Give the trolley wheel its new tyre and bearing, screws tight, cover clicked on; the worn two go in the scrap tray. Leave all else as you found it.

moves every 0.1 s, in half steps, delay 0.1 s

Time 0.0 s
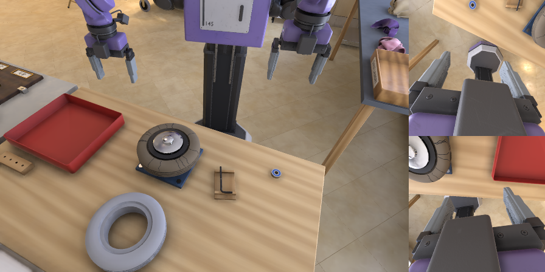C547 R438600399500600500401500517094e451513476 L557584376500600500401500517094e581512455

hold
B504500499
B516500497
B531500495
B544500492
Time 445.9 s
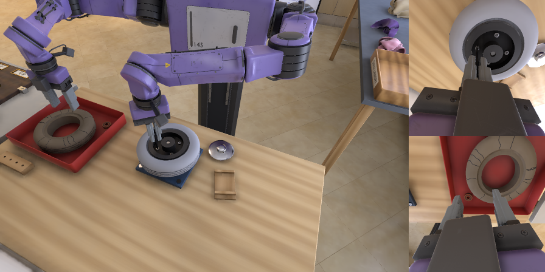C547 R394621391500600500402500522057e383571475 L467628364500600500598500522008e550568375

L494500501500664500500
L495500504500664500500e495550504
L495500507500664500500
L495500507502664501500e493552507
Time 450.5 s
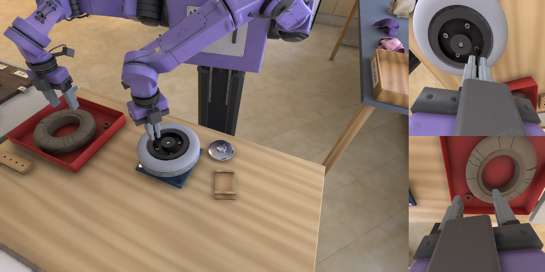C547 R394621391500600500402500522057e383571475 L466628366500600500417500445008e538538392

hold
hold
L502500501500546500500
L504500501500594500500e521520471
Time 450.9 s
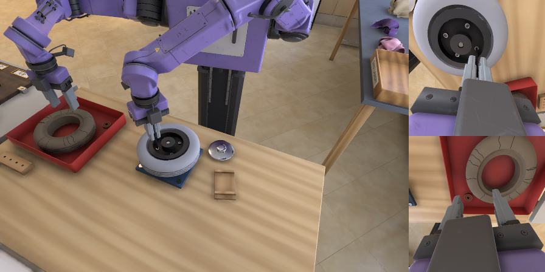C547 R394621391500600500402500522057e383571475 L466628366500600500417500444008e538538392

L506500502500630500500
L507500500500646500500e533536457
L507500500500650500500
L506500499500652500500e531544461
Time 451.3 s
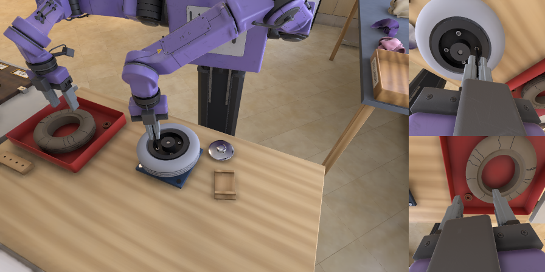C547 R394621391500600500402500522057e383571475 L466628367500600500400500498008e542541387

L507500497500652500500
L505500496500652500500e524548466
L505500496500654500500
L503500495500654500500e520552472
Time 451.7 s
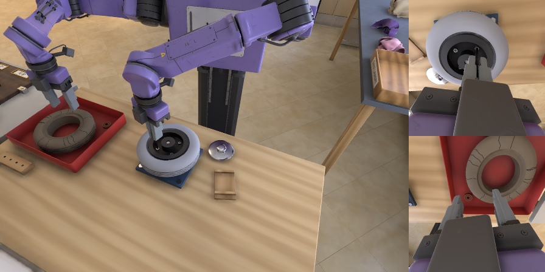C547 R393621391500600500402500522057e383571475 L467628366500600500431500572008e546548382

L503500495500654500500
L502500494499652502500e514552478
L500500493499652502500
L500500493499652502500e507554483
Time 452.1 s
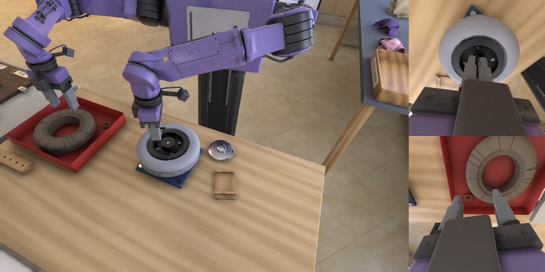C547 R393621391500600500402500522057e383571475 L468628366500600500508500600008e549556378

L497502493500654500500
L496502495500654500500e504552491
L495502497500654500500
L494502498499652502500e499548494
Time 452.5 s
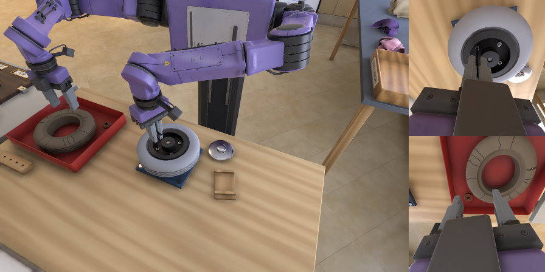C547 R394621391500600500402500522057e383571475 L467628365500600500579500561008e550564376

L494502498499652502500
L494502501499654502500e498552496
L494500501500654500500
L495500504500646500500e496548502
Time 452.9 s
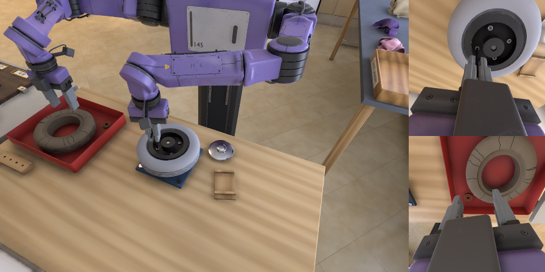C547 R394621391500600500402500522057e383571475 L466628364500600500599500483008e550571375

L496500502500608500500
hold
hold
L500500500500512500500
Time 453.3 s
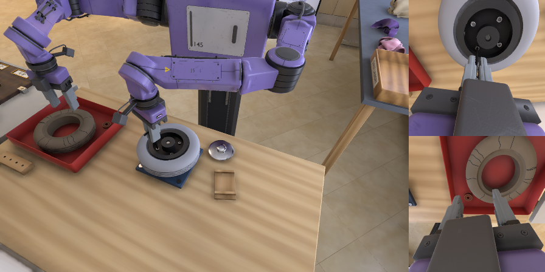C547 R394621391500600500402500522057e383571475 L466628365500600500569500428009e549577375

hold
hold
L502500501498504499500
hold
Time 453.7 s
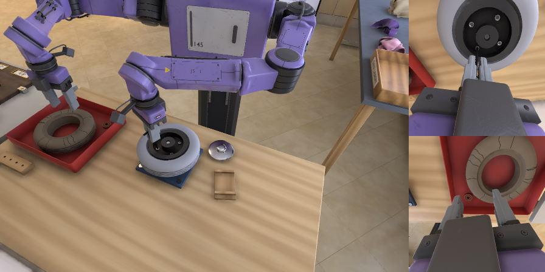C547 R394621391500600500402500522057e383571475 L466628365499600500566501425009e549577375

hold
L500500500501528498500
L500502500501548498500
L500502500501546498500
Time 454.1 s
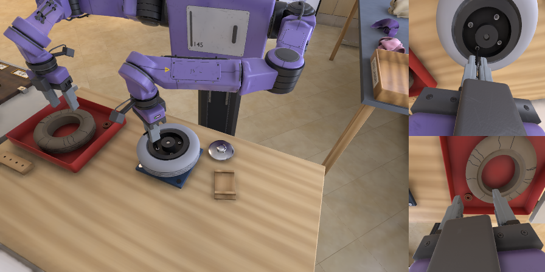C547 R393621391500600500402500522057e383571475 L466628365500600500561500421009e549577375

L502502501498532499500
L502502501498516499500
hold
hold
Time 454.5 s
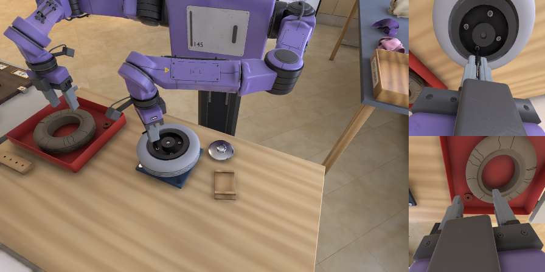C547 R394621391500600500402500522057e383571475 L465628365500600500548500412009e549578375

hold
L502502501500528500500e497510500
L502502501500548500500
L502502501498548499500
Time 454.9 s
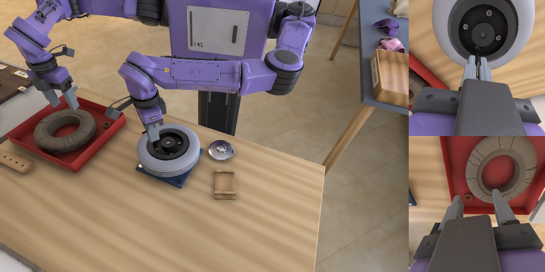C547 R393621391500600500402500522057e383571475 L465628365499600500543500410009e549578375

hold
hold
hold
hold
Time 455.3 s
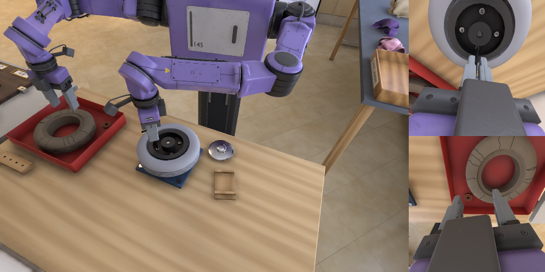C547 R393621391500600500402500522057e383571475 L465628365499600500528500404009e549579375

hold
L501500498500480497500e496500502
L502500497500458497500
L502500497498458499500
L501500498500472500500
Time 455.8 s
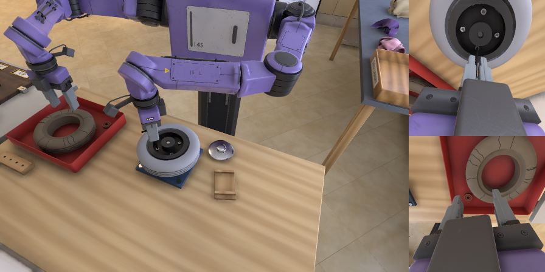C547 R394621391500600500402500522057e383571475 L465628365500600500536500407009e549579375

hold
hold
L500500500500496500500
hold
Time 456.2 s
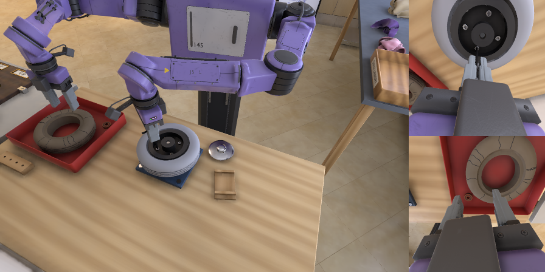C547 R394621391500600500402500522057e383571475 L466628365500600500547500412008e549578375

hold
hold
L500486500
L503472500
